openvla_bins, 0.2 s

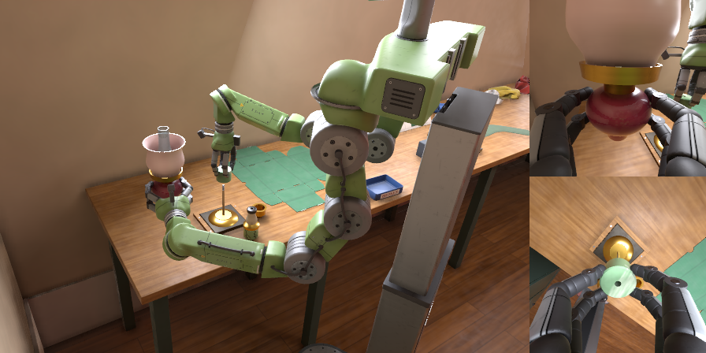R -138 -22 1481, -5 86 52, 23 -49 84, 32, tips 19 -23 145, 18 25 146, -18 23 145, -18 -23 145. L -287 34 1283, -32 -51 80, 94 -13 30, 71, tips 19 45 147, 18 -43 146, -18 -41 147, -18 43 147. Base. Camera 972, 5 -85 -52

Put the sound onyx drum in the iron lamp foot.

126 128 130 128 128 128 35 128 128 128 128 128 128 128 128 128 128 128 128 126 128 130 128 128 128 115 128 128 128 128 128 128 128 128 128 128 128 128 129 128 128
